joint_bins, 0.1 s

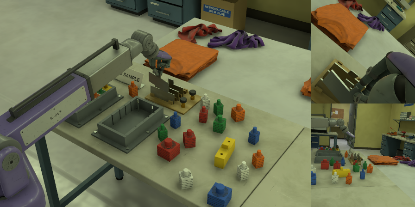R joints -21 96 183 2 -59 -2, 764 294 161, 0 0 -100, 92 39 0, 0, tips 16 42 121, 23 59 122, 7 54 122, -8 28 64, -17 31 56. Torso joints 652. Base. Camera 2 -1077 1115, 39 72 -58, 87 -50 -3

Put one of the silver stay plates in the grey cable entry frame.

128 129 110 128 127 128 0 128 128 128 128 128 128 128 128 128 128 128 128 128 128 128 128 128 128 128
